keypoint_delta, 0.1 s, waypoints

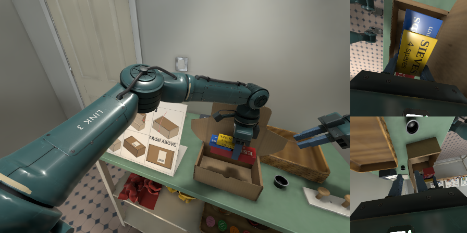R 427 311 361, -64 71 28, -39 1 -92, 32. L 216 356 362, 0 100 1, 39 0 92, 49. Base. Camera 508, 0 51 86, 100 0 0

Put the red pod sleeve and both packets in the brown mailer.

R500500500500501500499501501 L500514501498499492504499508 B500500500
